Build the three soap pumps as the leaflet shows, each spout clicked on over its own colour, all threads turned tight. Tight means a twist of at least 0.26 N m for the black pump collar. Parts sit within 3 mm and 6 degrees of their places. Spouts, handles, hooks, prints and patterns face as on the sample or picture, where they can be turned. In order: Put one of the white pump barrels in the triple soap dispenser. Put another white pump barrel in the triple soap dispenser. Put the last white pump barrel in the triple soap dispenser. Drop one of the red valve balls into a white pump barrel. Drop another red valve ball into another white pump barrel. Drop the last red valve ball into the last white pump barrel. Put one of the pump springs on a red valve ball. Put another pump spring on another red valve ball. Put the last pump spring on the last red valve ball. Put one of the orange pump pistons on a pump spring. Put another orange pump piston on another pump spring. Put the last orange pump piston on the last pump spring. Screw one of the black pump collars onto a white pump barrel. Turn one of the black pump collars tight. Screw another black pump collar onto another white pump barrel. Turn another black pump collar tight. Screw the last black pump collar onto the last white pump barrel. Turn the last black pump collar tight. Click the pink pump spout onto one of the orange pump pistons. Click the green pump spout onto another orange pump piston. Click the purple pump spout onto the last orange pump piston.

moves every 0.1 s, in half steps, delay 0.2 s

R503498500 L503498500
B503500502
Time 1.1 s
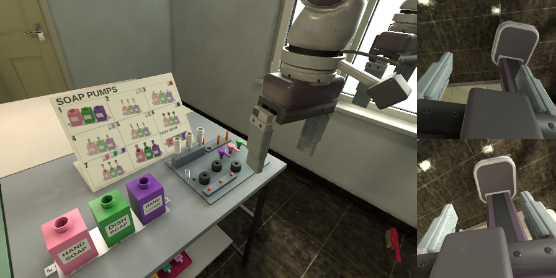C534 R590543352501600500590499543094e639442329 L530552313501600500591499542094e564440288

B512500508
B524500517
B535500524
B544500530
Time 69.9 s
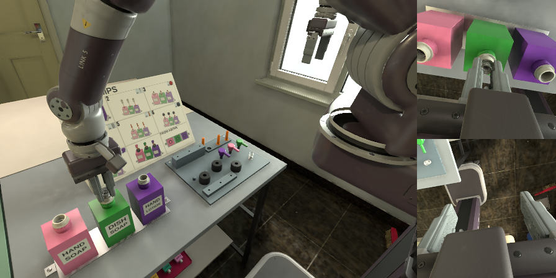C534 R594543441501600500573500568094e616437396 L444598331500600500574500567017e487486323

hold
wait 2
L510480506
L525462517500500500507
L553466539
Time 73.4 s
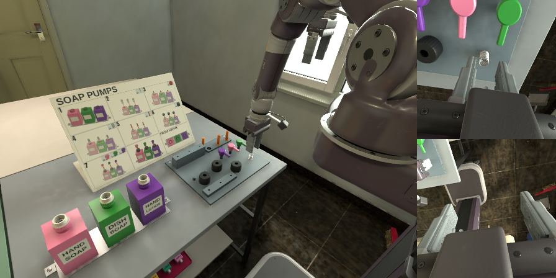C534 R594543442501600500573500568094e616437396 L547621409500600500574500567030e549500382

L500510497
hold
hold
hold
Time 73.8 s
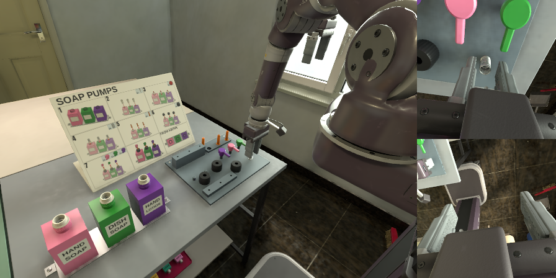C534 R594543442501600500573500568094e616437396 L547625409500600500574500567030e549503382

hold
hold
L498498496
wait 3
L501498499500500500483
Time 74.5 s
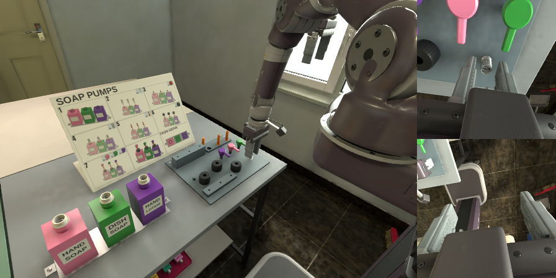C534 R594543442501600500573500568094e616437396 L547625409500600500574500567030e549503382

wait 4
L500498497500500500497
hold
hold
L498476496
L493452493
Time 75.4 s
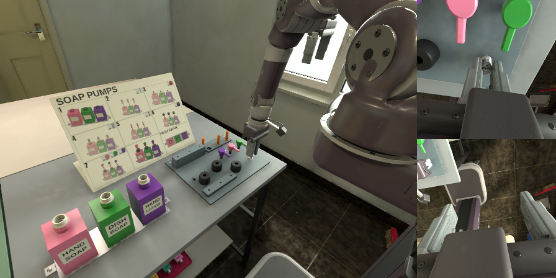C534 R594543442501600500573500568094e616437396 L547625409500600500574500567016e549503382

L472448478
L448452459
L427454444
L412456433
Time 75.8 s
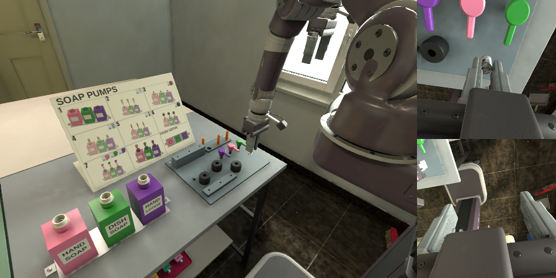C534 R594543442501600500573500568094e616437396 L542616406500600500574500567016e545492379

L406460428
L405462426
L405462426
L405464426
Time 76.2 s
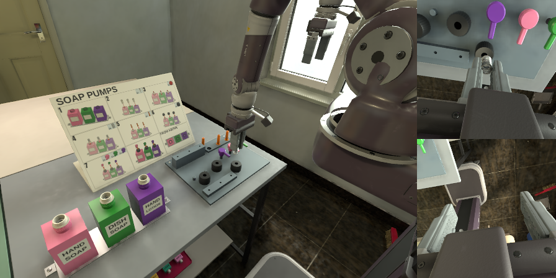C534 R594543442501600500573500568094e616437397 L526607394500600501574499567016e533484372

L405466426
L405466426
L403468425
L403470425
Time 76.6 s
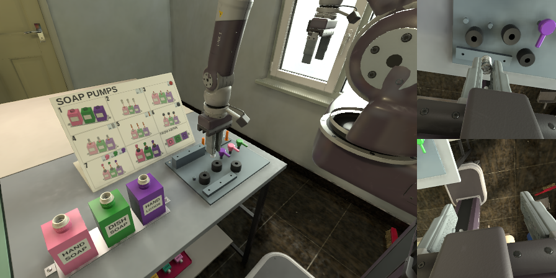C534 R594543442501600500573500568094e616437397 L505600378501600501574499567016e519476359

L403470425
L403472425
L403476425
L409482428
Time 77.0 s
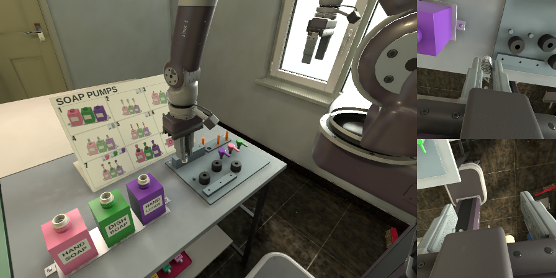C534 R594543442501600500573500568094e616437397 L481592361501600501575499567016e505472341

L427494444497500503500
L451504462
L476504482
hold
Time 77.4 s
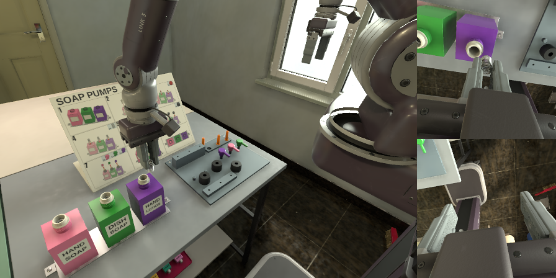C534 R594543441501600500573500568094e616437396 L464590349501600501575499567016e499473334

L501498499
hold
hold
hold
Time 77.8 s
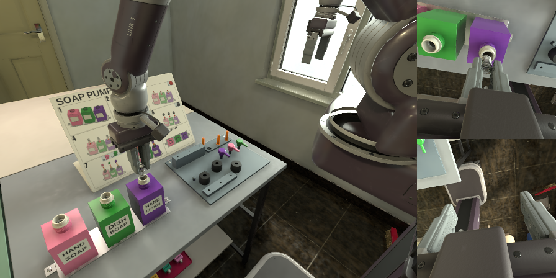C534 R594543442501600500573500568094e616437396 L461591346500600500575500567016e497475332

L501498501
hold
hold
hold
L503508500
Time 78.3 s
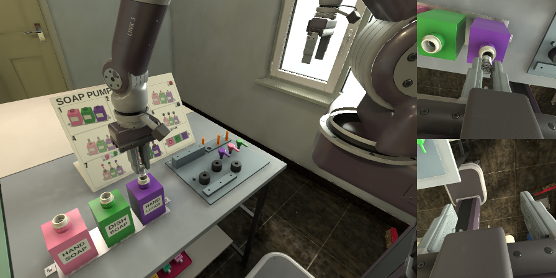C534 R594543442501600500573500568094e616437396 L461591347500600500575500567016e497475333

L501516501
L501518501
L501518501
L501522499
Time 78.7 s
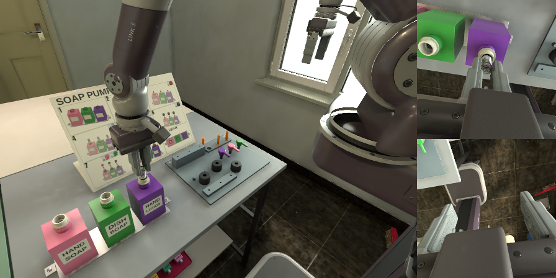C534 R594543441501600500573500568094e616437396 L461594347500600500575500567016e496477333

L501522499
L501514499
L503504500
hold
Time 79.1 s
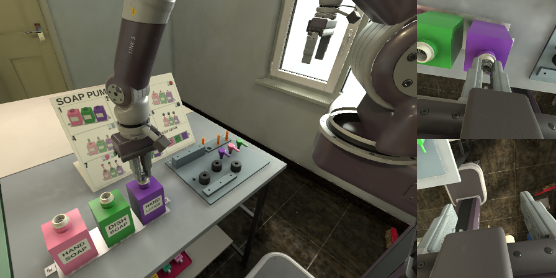C534 R594543441501600500573500568094e616437396 L461598347500600500575500567016e495480334

hold
L501498499500500500507
hold
hold
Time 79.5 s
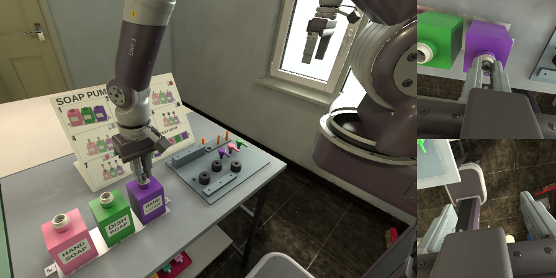C534 R594543441501600500573500568094e616437396 L461598347500600500575500567016e495481334

hold
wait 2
L509484511
L520474526500500500504
L537482554
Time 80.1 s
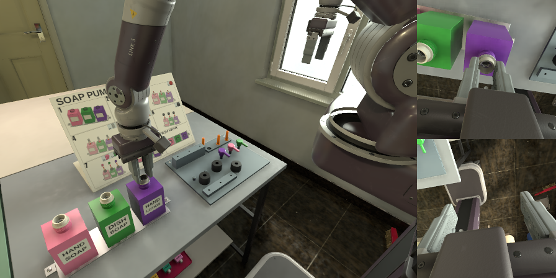C534 R594543441501600500573500568094e616437396 L461598347500600500575500567023e495481334

L553496582
L562506595
L567512599
L567516599
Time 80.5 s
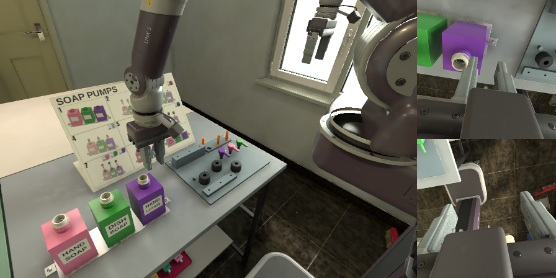C534 R594543441501600500573499568094e616437396 L469595358500600500575501567027e500478341

L567520599
L567520599
L565522598
L564524600
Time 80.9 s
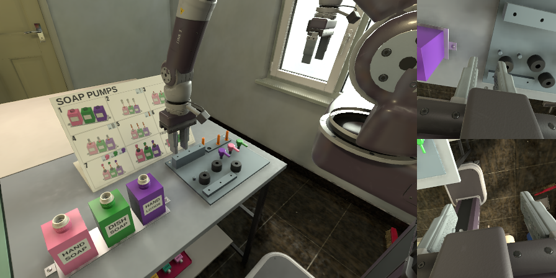C534 R594543442501600500573500568094e616437396 L485599383500600499575501567027e511482360

L564526600
L565526598
L565526598
L563528598
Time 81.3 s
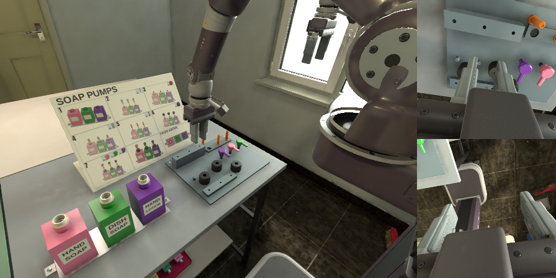C534 R594543442501600500573500568094e616437396 L499605405500600499575501567027e521491373

L559530593
L550526573
L536520550
L517510526
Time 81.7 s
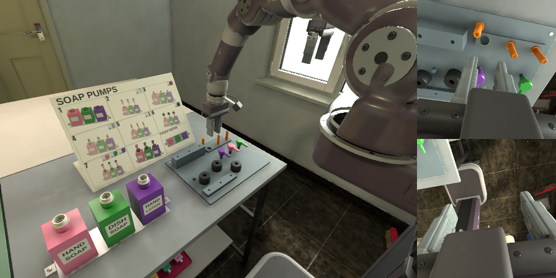C534 R594543442501600500573500568094e616437396 L513612425500600498575501567027e530505382

L505504507503498500500
hold
hold
hold
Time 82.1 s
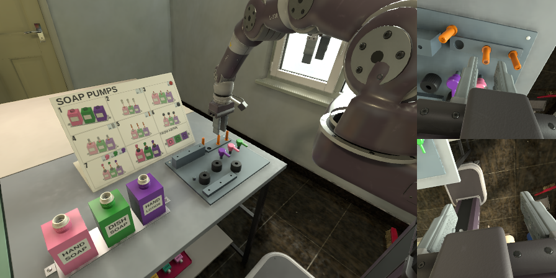C534 R594543442501600500573500568094e616437396 L516614431500600499574501567027e532508383

hold
hold
L498498496
hold
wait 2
